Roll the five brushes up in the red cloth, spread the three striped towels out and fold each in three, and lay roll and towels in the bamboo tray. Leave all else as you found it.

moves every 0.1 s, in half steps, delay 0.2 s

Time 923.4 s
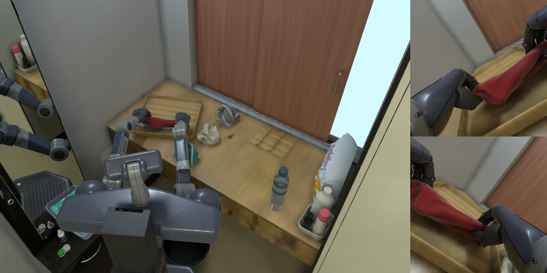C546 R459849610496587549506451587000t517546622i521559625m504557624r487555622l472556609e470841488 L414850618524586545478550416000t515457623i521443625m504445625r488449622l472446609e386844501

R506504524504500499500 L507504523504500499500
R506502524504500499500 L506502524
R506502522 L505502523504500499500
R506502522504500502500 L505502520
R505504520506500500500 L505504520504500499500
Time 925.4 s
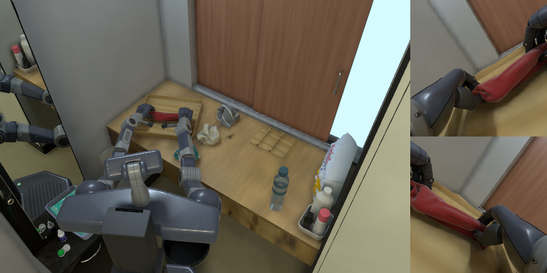C546 R462854627496582558505443582001t516543623i521559625m504558624r487554622l472556609e476827499 L417855635526581552479558421000t515457623i521443625m504445625r488449622l472446609e390829511

Rt500507497i500492497r500499500
Rt501508497i500491497m500498499
Rt500504499i500494498m500499500l500499500
Rt500501500i500495499m500501500
Rt500502499m500501500
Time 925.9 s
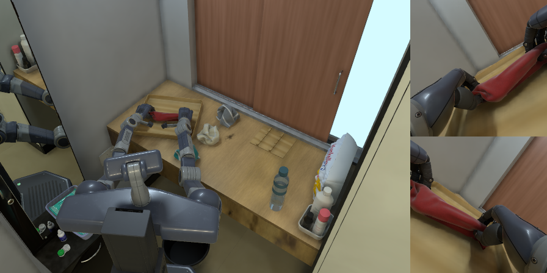C546 R462854627496582558505443582000t516544622i521559626m504556624r487553622l472555609e476827499 L417855634526581552479558421000t515457623i521443625m504445625r488449622l472446609e390829510

Rt500504499i499493498m500499500
Rt499495502i499499500m500497501r500494500l500495500
hold
Rm500496500l501495500
Ri500499499m500495500
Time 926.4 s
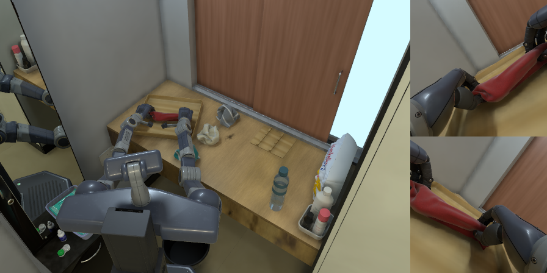C546 R461854627496582558505443582000t516543623i521559626m504556625r487552622l472554609e476827499 L417855634526581552479558421000t515457623i521443625m504445625r488449622l472446609e390829510

Rt500499500m500495500
Rm500495500
Rt501506498i500497499m500499499r500502500l500502500
Rt501515495i500493498m500497498
Rt502523491i500489496m500495496
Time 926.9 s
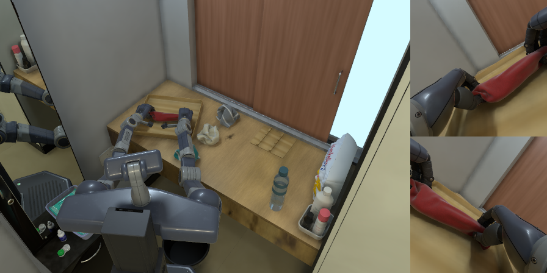C546 R462854627496582557505443582002t515538625i521558625m504550626r487547622l473549609e476827499 L417855634526581552479558421000t515457623i521443625m504445625r488449622l472446609e390829510

Rt502523490i499489496
hold
hold
R503498494t502520491i500489496
hold
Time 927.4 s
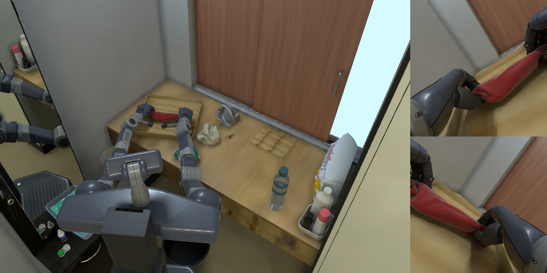C546 R462854627496582557505443582000t515543623i520557625m503551625r487549622l473551609e476827499 L417855634526581552479558421000t515457623i521443625m504445625r488449622l472446609e390829510

hold
hold
hold
hold
R502496496t502519491i499490496r500501500l500501500 L502494496r500499500
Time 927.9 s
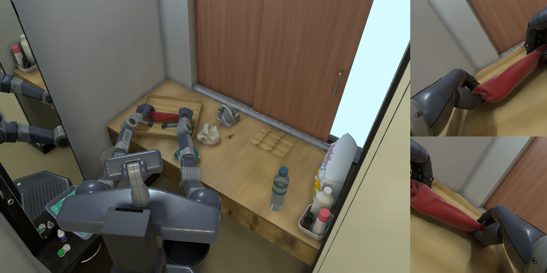C546 R462854627496582557505443582000t516543623i521557625m503551625r487549622l473551609e476827499 L417855634526581552479558421000t515457623i521443625m504445625r488449622l472446609e390830510

R503494494497500500500t501508496i499498498m501503499r500509501l498508502 L502492496499500501500t500504501i500497500m500494501r499492501l499493501
Rt499485501i500514501m500519501r499524502l497519502 L500492494t500520502i500484501m500483501r499479501l498484502
R502492493t499469501i500523501m500530501r500531500l499528501 L500492492497500500500t500531502i500477501m500478501r500470500l500475501
R502492490497500500500t499465502i500523501m500524501r501524499l502527498 L499494490497500500500t500528501i500479500m500478500r501477499l500480500
R502494490t500478500i500515499m501514499l503513499 L498494491497500503500i500487500m500486500l501488499
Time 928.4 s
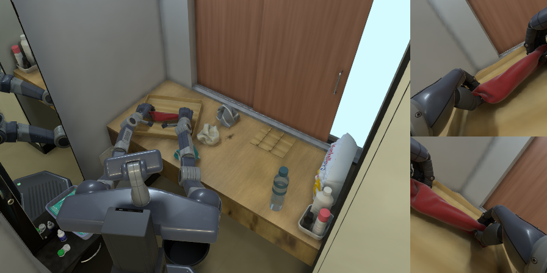C546 R462854627496583556505444583009t516539623i521563625m504561625r486564623l470563611e476827499 L417854634525582552479557420018t515468624i521434626m504435626r487435623l471435611e390829510

R500496492497500500500t500489499i500506499m501506499r501506499l502508498 L499496493497500503500i500495499r500495499l501491498
R500500492496500501500t500493500i500502500 L500498492497500500500t499506500i500498500
R502500493t500493500m500502500l500503499 L500498492497500500500t499506500
R502498493497500500500t500493500 L499498493
R502498490 L499496493499500501500
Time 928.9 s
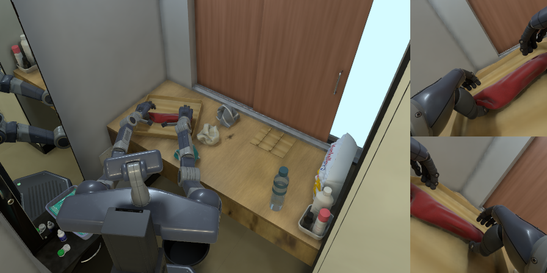C546 R462853626496584554506446584056t515513624i521583625m504583625r488584622l473585609e475827498 L417853633525583549479554419055t515487624i521417625m504417626r487416621l472415609e389830510

R502498490497500500500t499493500 L499496493496500501500t500505500
R502498493 L499496493t500505499
R502496493497500500500 L500494494499500501500
L502494493499500501500
R502496493499500501500t499497500 L502494493499500501500t499500500
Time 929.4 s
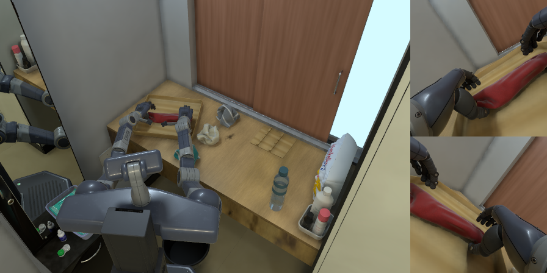C546 R462852625496585552505448585059t515509624i521583626m504583625r488584622l473586609e474828498 L416853632524585547478552417060t515492624i521417626m504417626r487416621l472414609e388830510

R502496493497500500500 L499494493497500500500t500497501
R502496493497500500500t500499500 L499492493497500500500t500496501
L500494494499500501500
R502494493497500500500t500502500 L502494493497500503500
R503488492494500500500t500503500 L502488490496500501500
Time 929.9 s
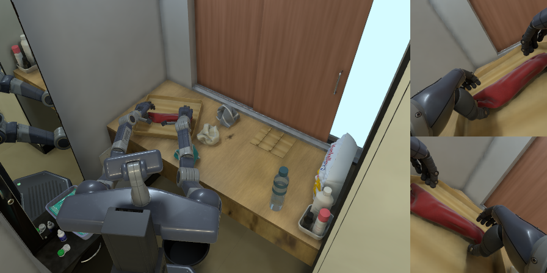C546 R462852624496587549505451587062t515507624i521583626m504583625r488584622l473586609e474828498 L416852631524586545478550416059t515491625i521417626m504417626r487416621l472414609e388830510

R503482489493500501500t500503500 L498482489493500501500
R504478486491500502500 L496480487491502502500
R502476485490500501500 L496476487491502502500
R504474483489500499500t500501500 L497474484489500502500
R504474483487498501500 L495470483487498504500
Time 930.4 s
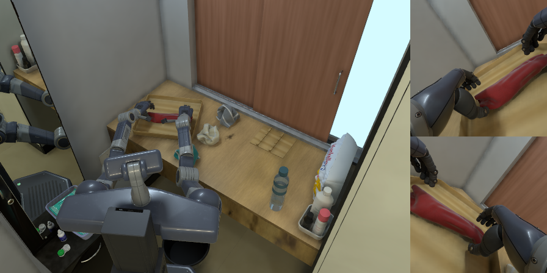C546 R462849621495590544506456590059t515509624i521583626m504583625r488584622l473586609e473826498 L415849629522589539476544413058t515490625i521417626m504417626r487416621l472414609e387828511

R504472483487498501500 L495470483487500504500
R505472482487500501500 L495470483487500504500
R502470482487500501500 L494470484487500504500
R502472482487500501500 L494470484487500504500
R504474483487500501500 L497474484487500504500
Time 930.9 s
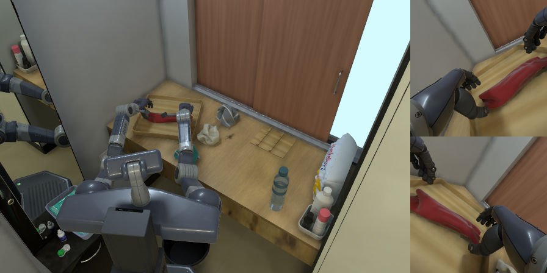C546 R463842617495594533505468594058t515510624i521583626m504583625r488584622l473586609e472821500 L413841625519594528476533409058t515490625i521417626m504417626r487416621l472414609e386822513

R505476485487500501500 L498476486490500504500
R504480486490500501500 L498478486491502502500
R503484489493500501500 L498482489491500502500
R502490493 L499490493
hold
